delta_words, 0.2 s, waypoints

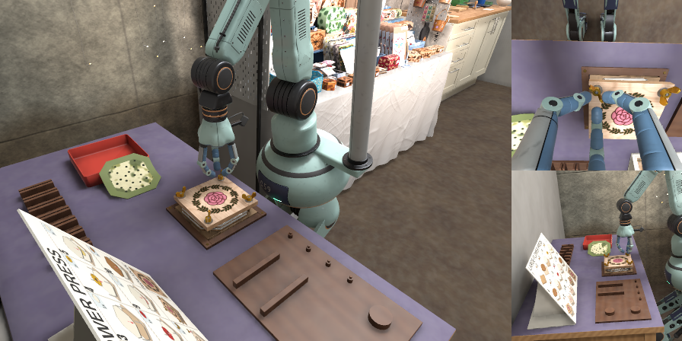R -93 479 739, 0 100 0, 22 0 -98, 20, tips 0 -18 147, 15 9 146, -15 9 146. Base. Camera 560, 1 54 84, 100 -1 0

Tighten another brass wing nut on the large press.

R down 10 ccw 1 open 1t500500500i500500500m499500500 B499500500
